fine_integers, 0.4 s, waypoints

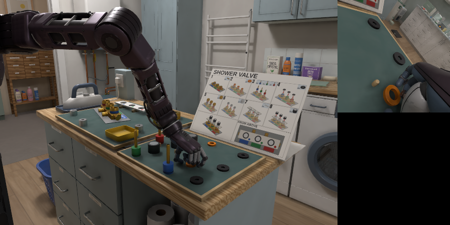R 25 -634 3, 0 0 -100, -47 -88 0, 27, tips 13 12 90, 13 66 92, 5 37 62, -9 33 56, -18 34 49. Base. Camera -681 -526 372, 96 -6 -27, -6 -100 0
2532,-63434,292,-30464,7550,-29,2654,1280,1233,9027,1350,6640,9154,524,3654,6216,-867,3335,5555,-1825,3354,4944,0,0,0

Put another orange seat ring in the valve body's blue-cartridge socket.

2553,-63428,-5,-30469,7547,-19,2275,1379,1621,9022,1349,6041,9092,526,3652,6068,-870,3336,5556,-1808,3354,4954,3,1,2
